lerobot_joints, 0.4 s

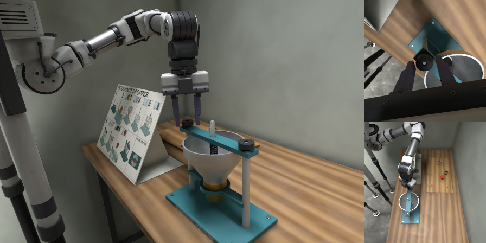R joints 4 111 89 118 71 81 -161, 418 -386 220, -1 0 -100, 66 -76 0, 40. Torso joints 658. Base. Camera -11 -739 399, 72 62 -31, 63 -77 -8
{"j1.pos": 4.3, "j2.pos": 111.0, "j3.pos": 89.3, "j4.pos": 117.5, "j5.pos": 70.7, "j6.pos": 80.9, "j7.pos": -161.4, "grip.pos": 36, "t1.pos": 658.4, "forward.pos": 0.0, "left.pos": 0.0, "turn_left.pos": 0.0}

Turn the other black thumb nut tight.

{"j1.pos": 4.4, "j2.pos": 111.1, "j3.pos": 89.3, "j4.pos": 117.4, "j5.pos": 70.6, "j6.pos": 81.0, "j7.pos": -161.7, "grip.pos": 0, "t1.pos": 658.4, "forward.pos": 0.1, "left.pos": 0.0, "turn_left.pos": 0.0}
